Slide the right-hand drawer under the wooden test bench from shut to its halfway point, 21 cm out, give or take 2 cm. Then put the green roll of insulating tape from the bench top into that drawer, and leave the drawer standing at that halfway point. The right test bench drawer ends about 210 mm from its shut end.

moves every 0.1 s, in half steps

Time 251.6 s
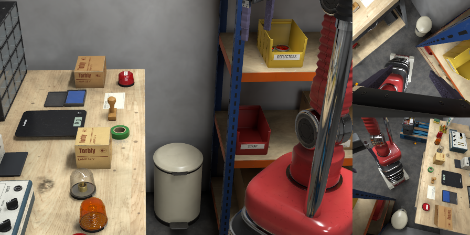C530 R570653667500600500565500576128

R500498500500500500496
R491508496498502504500
R478522490495504508487
R458542481489508513500
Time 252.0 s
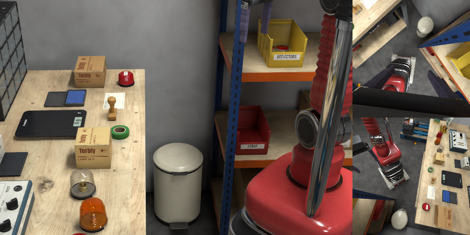C530 R567656665497600498567503575115

R439562474485510518490
R425574469481512523500
R421578466481514526490
R418578466482516528500
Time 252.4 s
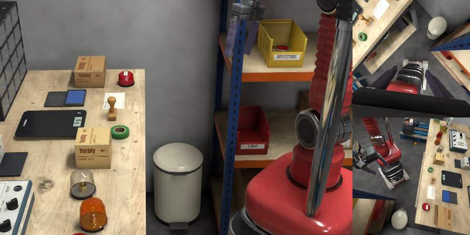C530 R552671659481597486571523567096

R418580466482516528490
R418580466482514528500
R419578467480514529491
R419578467480514529500
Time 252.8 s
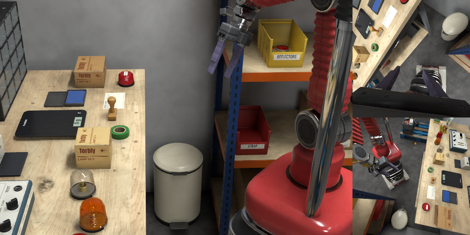C530 R536687652462589476571545555078

R418578470481516526490
R418578470481516526500
R420576469482516528490
R420576469482514528500
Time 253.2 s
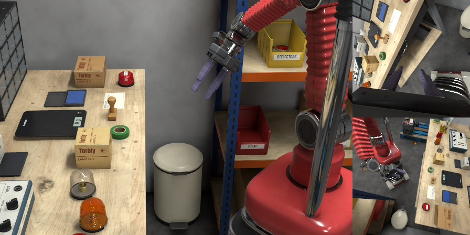C530 R520703646445577469566563540060

R420576469482514528490
R419578472482516528500
R422576473482516528489
R422576473480516529500
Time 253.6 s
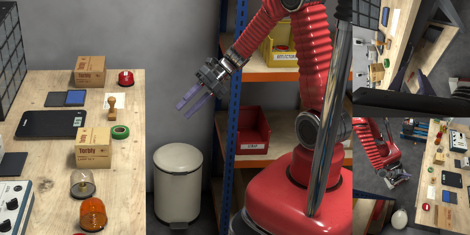C530 R505717640431564466558577527041

R425576473480516529500
R428576474482516528500
R432576476482514525500
R441568480486512520500
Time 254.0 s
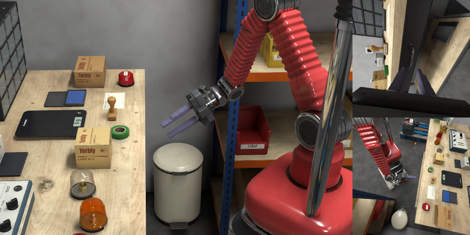C530 R491733635417545466545589510040

R454552486489510516500
R471530492493506511500
R489512497
hold
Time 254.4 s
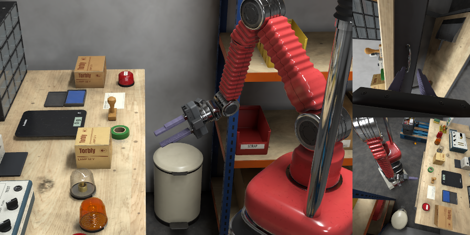C530 R484741633413536467538593502040

hold
R500498500
hold
hold
R499496498
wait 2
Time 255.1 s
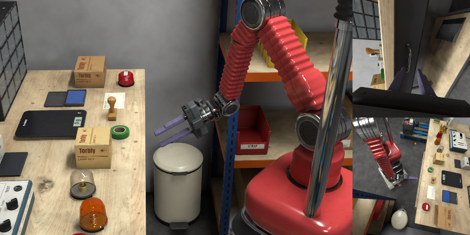C530 R484740633413536467538593502040

R500496500
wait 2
R480500498
R460502496
R443506495500502500500
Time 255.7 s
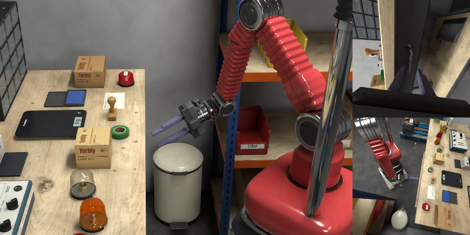C530 R480741633413536467538593502040

R439508493
R443512491
R451512488501500502460
R461512486
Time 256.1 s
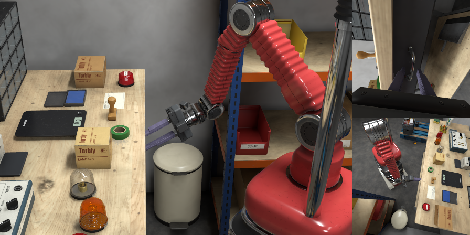C530 R469743631413536468537593502040

R468510489
R481506493
hold
hold
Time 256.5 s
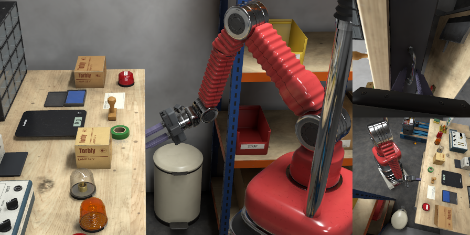C530 R464745629412536468537593502026

hold
hold
R498492501500500500500
hold
hold
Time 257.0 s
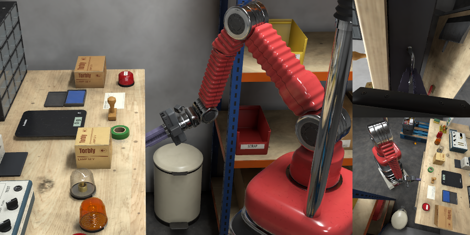C530 R465746629413536468538593502011

hold
R505492501
R517492501
R539492502
R563492504
R589492504
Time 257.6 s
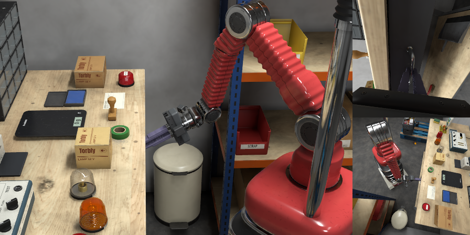C530 R469746629412536468537593502011

R604492505
R605492504
R605492504
R603492503
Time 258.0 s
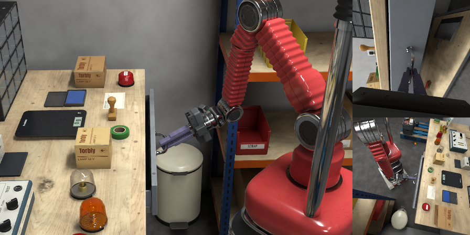C530 R490746631412536468537593502011

R603492503499500503500
R598494503
R591494503500498504500
R575496501
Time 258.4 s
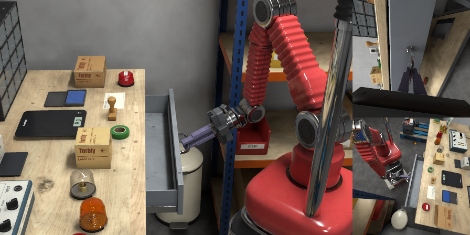C530 R509746632412535468536593502011

R557496501
R537496499501500502529
R518498498
hold
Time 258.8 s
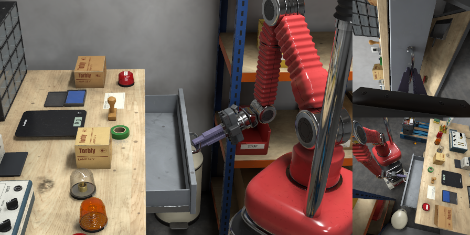C530 R517746633412534468535594503011

R503498498500498500500
hold
hold
hold
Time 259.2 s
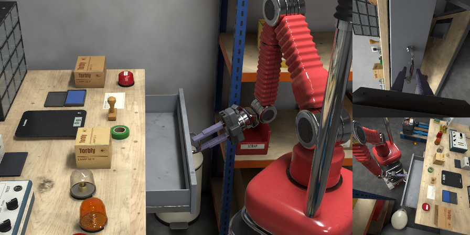C530 R518746633412534467535594503038

hold
hold
R520490506499502491500
R539480514501500483500
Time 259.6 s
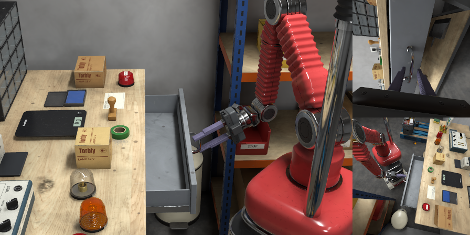C530 R520745633413537468538592502040

R547462511507496477500
R535450504513488476507
R516434492519482477500
R500426484521476478512
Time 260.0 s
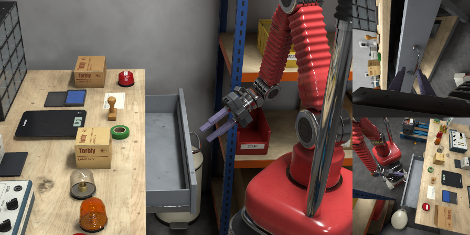C530 R526734634423554466552584515041

R491424477524474478500
R487424480525474480512
R483428480523474481500
R478432479523472481504
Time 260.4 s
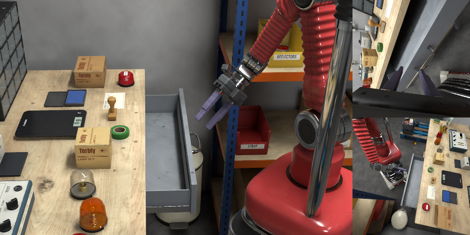C530 R524722630436568464558573536057

R467440473523472481500
R457446472523472481506
R442452470523474481500
R428458467523474481506
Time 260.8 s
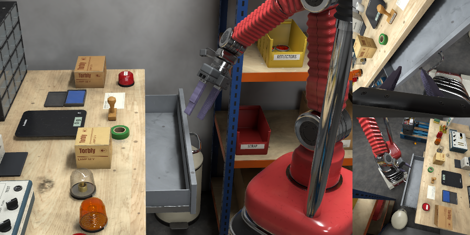C530 R514710623456584468558554561071

R413466462522474482500
R405474460522474482505
R401480460522474482500
R399484461522474482505
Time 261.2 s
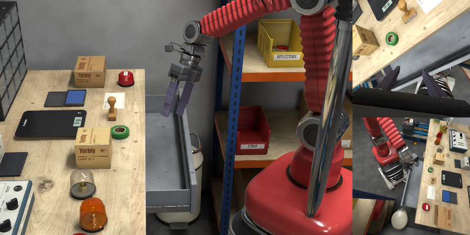C530 R498705616471592474552537576078

R397484462522476482500
R396484460522476482505
R395486463522476482500
R395492470522474482500
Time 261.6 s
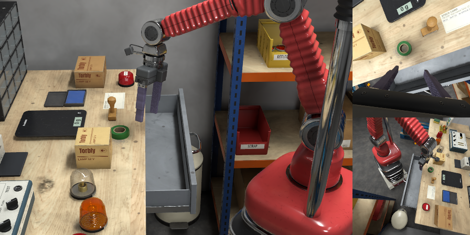C530 R474703608490599488540515590088

R393500479519478486500
R396506487516482488500
R414508494513486490500
R437508496510488494500
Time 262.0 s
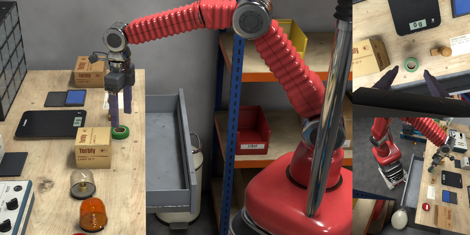C530 R455704605500600499530501595088

R468504498
R488500500
hold
hold
hold
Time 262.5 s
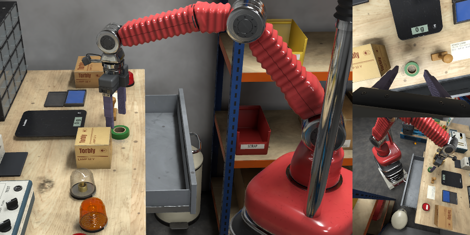C530 R453704605500600500528500596088

R507514500
R513530502
R513544502
R508544502500500500466
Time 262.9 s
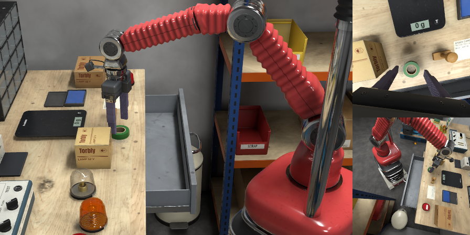C530 R454711605500600500528500596088

R504542500
R502532499
R502518499
hold
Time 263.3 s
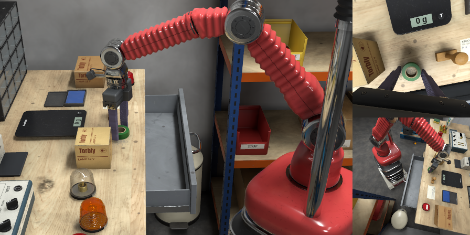C530 R455717605500600500528500596065

R500498500
hold
hold
hold
R507474500
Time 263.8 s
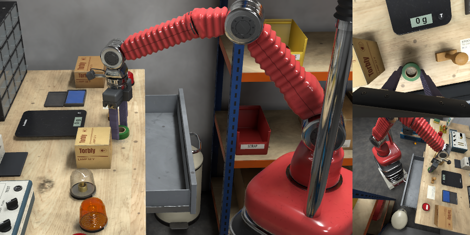C530 R455717605500600500528500596060

R517452501500498500500
R544440503500490500500
R575452503499482498500
R601468504500472500500
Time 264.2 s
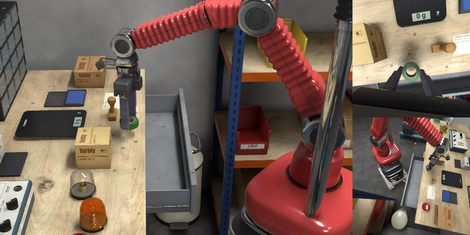C530 R463708606500600500522500598060

R613488504500468500500
R614506506500464500500
R605524506499466498500
R578556504501476497500
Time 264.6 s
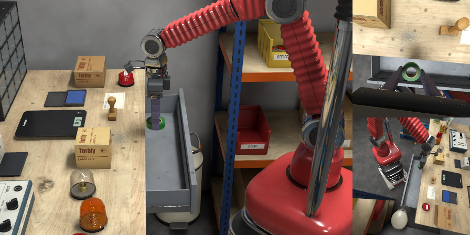C530 R484709607499600499498501600060

R550586502
R523606500
R509610499500500500500
R502614499
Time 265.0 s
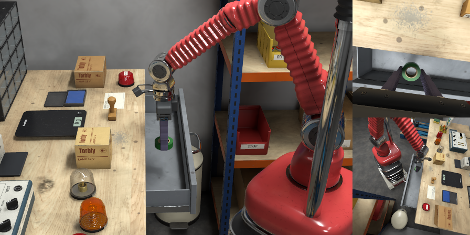C530 R491732608501600500494500600060

R500610500
R500598500
R500580500
R502556499
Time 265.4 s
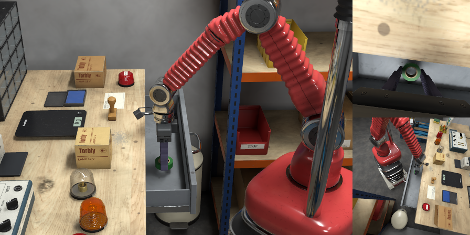C530 R491749608500600500494500600060

R502534499
R500520500
R500516500
R500510500
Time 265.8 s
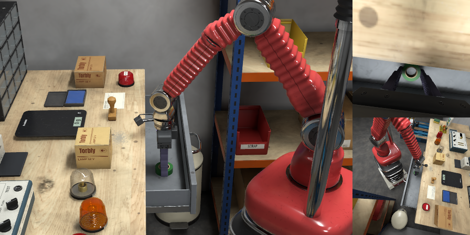C530 R491756608500600500494500600060

hold
hold
R500498500
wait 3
R502498499500500500512
hold
hold
R500498500
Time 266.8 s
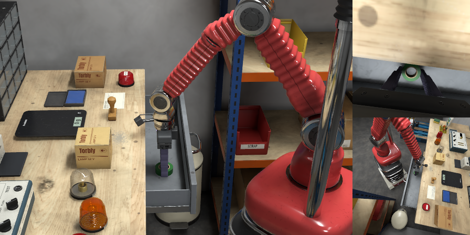C530 R491756608500600500494500600067

hold
hold
R500490500500500500516
R500472500
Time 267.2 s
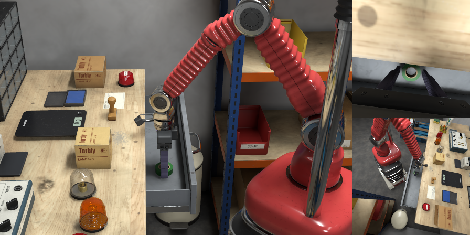C530 R491756608500600500494500600076

R500450500
R500424500
R500404500
R503394501
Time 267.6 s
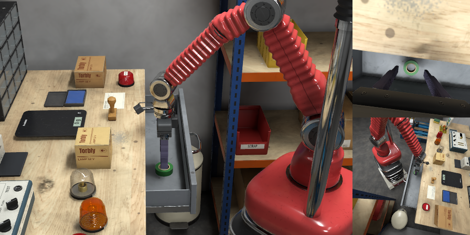C530 R491742608500600500494500600088

R507392500
R514392501
R522394501
R527400502
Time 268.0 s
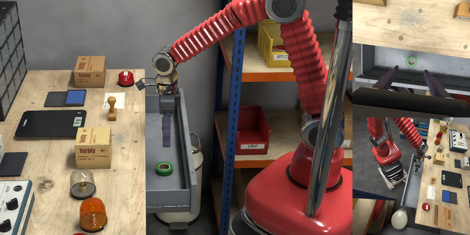C530 R493721608500600500494500600088

R526412500
R523430500
R516452500
hold
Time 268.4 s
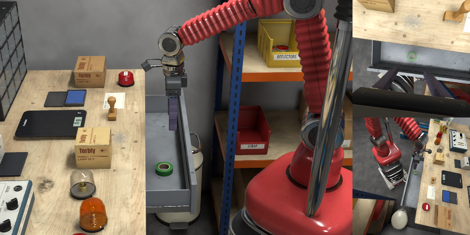C530 R498706608500600500494500600088

R503492501
hold
R500498500
hold
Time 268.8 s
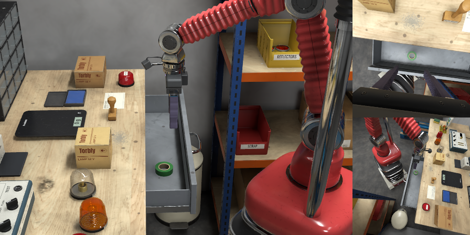C530 R499705608500600500494500600088

hold
hold
hold
hold
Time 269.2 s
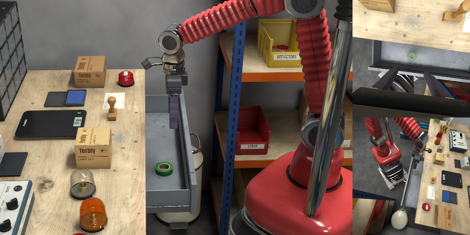C530 R498705608500600500494500600088

done
